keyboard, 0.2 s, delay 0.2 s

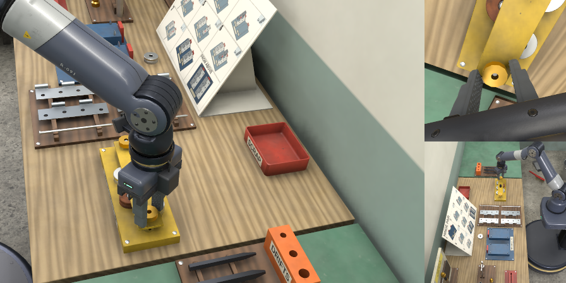R -41 656 595, 0 100 0, 53 0 85, 37. Base. Camera 719, 6 64 77, 99 -10 0

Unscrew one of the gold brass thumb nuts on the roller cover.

> d1 f1 e26
